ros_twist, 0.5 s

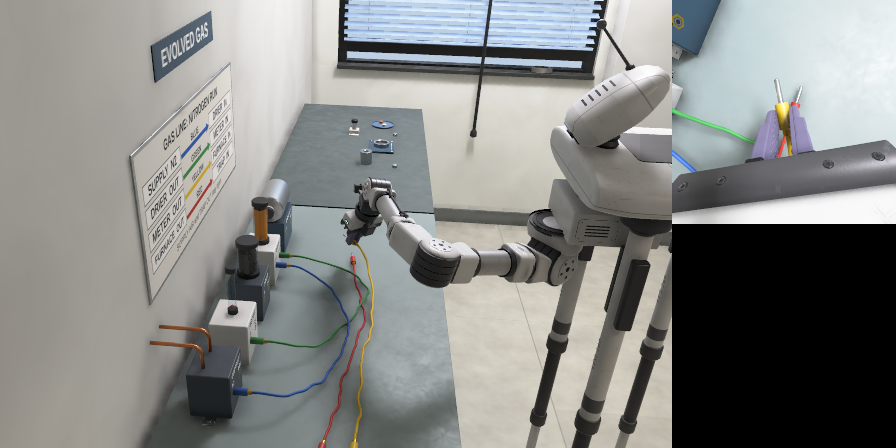R 731 -239 936, 28 -38 -88, -81 -59 0, 14. Base. Camera 688 1364 1812, 5 -89 -46, -100 -7 2

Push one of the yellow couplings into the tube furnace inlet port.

twist: {linear: {x: 0.106, y: -0.043, z: 0.015}, angular: {x: 0.00, y: 0.01, z: 0.94}}
gripper: {position: 0.000}
cmd_vel: {linear: {x: 0.000, y: 0.000}, angular: {z: 0.000}}
